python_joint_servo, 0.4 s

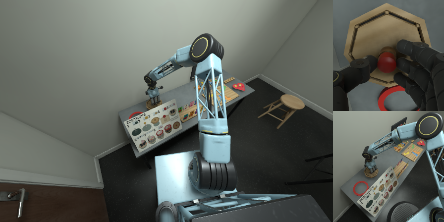R joints 11 55 42 96 -48 47 -146, 739 212 106, 2 1 -100, -95 -32 -2, 28, tips 0 -29 176, 30 21 178, 0 22 178, -30 21 178. Torso joints 555. Camera 13 193 917, 59 -8 -81, -14 -99 0
arm.servo_j([0.196, 0.966, 0.726, 1.680, -0.843, 0.812, -2.549])
arm.gripper.move(0.028)
arm.move_thumb(0.000, -0.029, 0.176)
arm.move_index(0.030, 0.021, 0.178)
arm.move_middle(0.000, 0.022, 0.178)
arm.move_ring(-0.030, 0.021, 0.178)
torso.move(0.555)

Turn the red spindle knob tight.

arm.servo_j([0.112, 0.917, 0.605, 1.678, -0.727, 0.760, -2.074])
arm.gripper.move(0.008)
arm.move_thumb(0.000, 0.000, 0.163)
arm.move_index(0.030, 0.007, 0.173)
arm.move_middle(0.000, 0.008, 0.173)
arm.move_ring(-0.030, 0.007, 0.173)
